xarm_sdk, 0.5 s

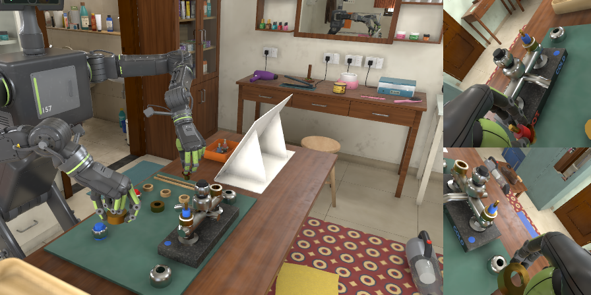R 567 -255 189, 1 1 -100, 86 52 1, 36, tips 15 21 124, 23 73 126, 6 72 125, -10 43 56, -22 42 51. L 527 95 145, -1 0 -100, -85 53 1, 12, tips 15 -33 124, 24 -61 125, 6 -60 125, -9 -40 58, -21 -41 52. Base. Camera 1076 -746 652, -42 82 -40, 88 47 3
right.set_servo_cartesian([566.6, -254.9, 188.9, 179.4, -0.1, 121.2])
right.set_gripper_position(323)
right.move_thumb(14.9, 21.0, 124.0)
right.move_index(23.2, 73.2, 125.9)
right.move_middle(5.7, 71.8, 125.4)
right.move_ring(-10.1, 42.8, 55.7)
right.move_little(-21.9, 42.0, 51.1)
left.set_servo_cartesian([526.7, 94.6, 145.1, 179.5, -0.6, -122.2])
left.set_gripper_position(106)
left.move_thumb(14.8, -33.4, 123.8)
left.move_index(24.2, -60.7, 125.4)
left.move_middle(5.7, -60.1, 124.6)
left.move_ring(-9.4, -40.3, 57.9)
left.move_little(-21.4, -41.0, 52.2)
base.move(0.0, 0.0, 0.0)

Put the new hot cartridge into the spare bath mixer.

right.set_servo_cartesian([565.9, -254.9, 189.6, 179.4, 0.0, 121.2])
right.set_gripper_position(187)
right.move_thumb(16.6, 50.6, 114.9)
right.move_index(21.9, 57.6, 121.7)
right.move_middle(5.8, 58.8, 120.4)
right.move_ring(-10.6, 42.4, 55.9)
right.move_little(-21.6, 42.0, 51.1)
left.set_servo_cartesian([631.5, 75.9, 186.3, 179.8, -0.5, -122.2])
left.set_gripper_position(0)
left.move_thumb(15.4, -39.9, 121.9)
left.move_index(22.4, -55.4, 123.3)
left.move_middle(5.7, -56.6, 123.4)
left.move_ring(-10.1, -42.1, 56.2)
left.move_little(-21.3, -41.7, 51.2)
